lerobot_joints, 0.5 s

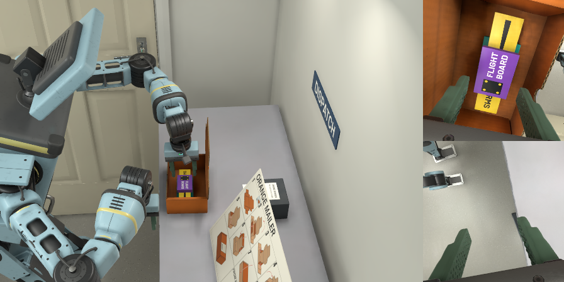R joints 103 59 -76 130 92 -93 -18, 374 -226 985, -1 8 -100, 100 -1 -1, 60. L joints 111 18 -94 91 86 -85 -19, 507 41 937, 5 0 -100, -100 4 -5, 61. Torso joints 442. Base. Camera 502 -1256 2200, 6 75 -65, 100 -7 0
{"right_j1.pos": 103.3, "right_j2.pos": 58.6, "right_j3.pos": -76.4, "right_j4.pos": 130.3, "right_j5.pos": 92.0, "right_j6.pos": -93.1, "right_j7.pos": -18.3, "right_grip.pos": 54, "left_j1.pos": 111.4, "left_j2.pos": 17.7, "left_j3.pos": -94.0, "left_j4.pos": 90.5, "left_j5.pos": 86.2, "left_j6.pos": -85.0, "left_j7.pos": -19.0, "left_grip.pos": 55, "t1.pos": 441.8, "forward.pos": 0.0, "left.pos": 0.0, "turn_left.pos": 0.0}

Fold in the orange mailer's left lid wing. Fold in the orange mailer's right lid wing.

{"right_j1.pos": 100.5, "right_j2.pos": 50.0, "right_j3.pos": -72.8, "right_j4.pos": 106.9, "right_j5.pos": 96.2, "right_j6.pos": -82.1, "right_j7.pos": -32.7, "right_grip.pos": 54, "left_j1.pos": 113.7, "left_j2.pos": 34.8, "left_j3.pos": -90.1, "left_j4.pos": 98.4, "left_j5.pos": 92.0, "left_j6.pos": -85.5, "left_j7.pos": -28.4, "left_grip.pos": 55, "t1.pos": 440.9, "forward.pos": 0.0, "left.pos": 0.0, "turn_left.pos": 0.0}
